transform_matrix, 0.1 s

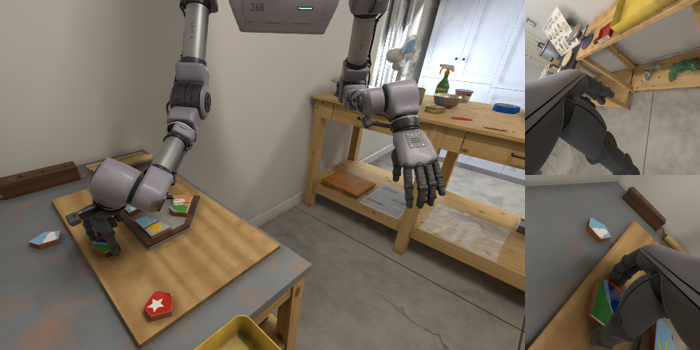R 431 -382 32, 0 0 -100, -55 -84 0, 77, tips 15 0 124, 25 92 125, 5 93 125, -11 40 66, -27 38 59. L 306 321 161, -2 19 -98, -100 -2 1, 96, tips 15 12 123, 26 -105 124, 5 -106 125, -16 -106 122, -40 -102 103. Base. Camera 909 24 485, -89 -7 -46, -9 100 3
right matrix: 0.838 -0.546 -0.004 0.431 -0.546 -0.838 0.002 -0.382 -0.005 0.001 -1.000 0.032; gripper: 0.077; thumb: 0.015 0.000 0.124; index: 0.025 0.092 0.125; middle: 0.005 0.093 0.125; ring: -0.011 0.040 0.066; little: -0.027 0.038 0.059
left matrix: 0.020 -1.000 -0.015 0.306 -0.981 -0.023 0.192 0.321 -0.192 0.011 -0.981 0.161; gripper: 0.096; thumb: 0.015 0.012 0.123; index: 0.026 -0.105 0.124; middle: 0.005 -0.106 0.125; ring: -0.016 -0.106 0.122; little: -0.040 -0.102 0.103
base: 0.000 0.000 0.000

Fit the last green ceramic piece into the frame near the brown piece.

right matrix: 0.838 -0.546 -0.003 0.432 -0.546 -0.838 0.002 -0.383 -0.003 0.000 -1.000 0.031; thumb: 0.015 0.001 0.124; ring: -0.012 0.040 0.065
